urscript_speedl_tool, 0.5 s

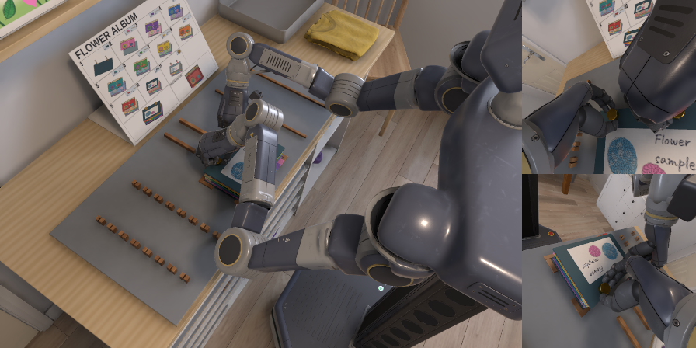R -1 857 715, 0 100 0, -9 0 -100, 20, tips 15 28 124, 24 64 126, 7 62 126, -10 40 66, -21 39 60. L -57 859 620, 0 100 0, 99 0 -12, 21, tips 15 -28 125, 24 -65 125, 6 -63 126, -10 -40 66, -21 -39 59. Base. Camera 941, 6 83 56, 100 -7 0

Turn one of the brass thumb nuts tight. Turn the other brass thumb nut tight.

speedl(in_tool([0.000, 0.000, 0.001, 0.01, -0.01, 0.92]), a=5) # right
rq_move(248) # right
set_thumb([0.002, 0.019, -0.004]) # right
set_index([-0.002, -0.012, -0.001]) # right
set_middle([0.000, -0.005, -0.003]) # right
set_ring([0.000, 0.000, -0.011]) # right
set_little([0.001, 0.000, -0.009]) # right
speedl(in_tool([0.001, 0.001, 0.000, 0.00, -0.01, 0.92]), a=5) # left
rq_move(249) # left
set_thumb([0.003, -0.024, -0.008]) # left
set_index([-0.002, 0.012, -0.004]) # left
set_middle([0.000, 0.012, -0.003]) # left
set_ring([0.000, 0.000, -0.011]) # left
set_little([0.003, 0.000, -0.011]) # left
set_base([0.000, 0.000, 0.000])
